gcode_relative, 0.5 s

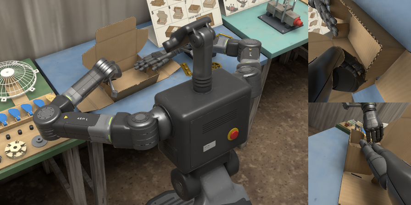R 510 -124 12, -12 49 -86, 8 87 49, 29, tips 56 104 74, 27 143 97, 4 154 102, -18 145 98, -38 121 88. L 553 103 58, 64 20 -74, -11 98 17, 0, tips 21 -42 124, 22 -54 125, 3 -50 123, -11 -41 117, -28 -50 110. Base. Camera -655 684 1211, 59 -41 -69, -55 -84 3

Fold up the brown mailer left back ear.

T1 G91 G1 X4.9 Y2.8 Z-7.9 A0.0 B0.0 C0.2 S29.5
T1 M100 (thumb) -1.0 -0.1 0.5
T1 M100 (little) -1.3 1.2 -3.5
T2 G91 G1 X-0.3 Y0.4 Z0.2
T2 M100 (thumb) -1.3 0.4 0.4
T2 M100 (index) -0.5 2.2 -1.5
T2 M100 (middle) 0.0 -0.9 1.2
